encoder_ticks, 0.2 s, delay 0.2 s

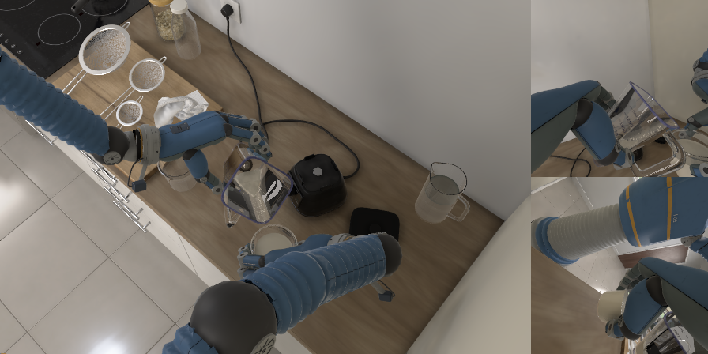R joints 106 -3 -11 63 -126 86 -24, 707 -123 168, 23 62 -75, -94 34 0, 81, tips 30 21 198, 37 127 199, 7 128 200, -22 122 194. L joints 121 15 20 105 -30 39 14, 795 52 274, 30 -52 -80, -89 14 -43, 99, tips 27 -8 198, 37 -135 199, 7 -131 199, -22 -126 194. Torso joints 482. Camera 402 -422 1326, 34 35 -87, 67 -74 -4
3260,2012,1921,2762,618,3032,1779,81,30,21,198,37,127,199,7,128,200,-22,122,194,3430,2214,2275,3240,1704,2497,2206,99,27,-8,198,37,-135,199,7,-131,199,-22,-126,194,482

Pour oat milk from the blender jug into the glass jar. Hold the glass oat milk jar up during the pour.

3260,2056,1946,2839,730,2892,1807,66,29,57,192,36,106,197,7,115,198,-22,119,193,3316,2283,2328,3274,1745,2639,2263,85,29,-41,196,37,-113,197,7,-119,197,-22,-124,194,481
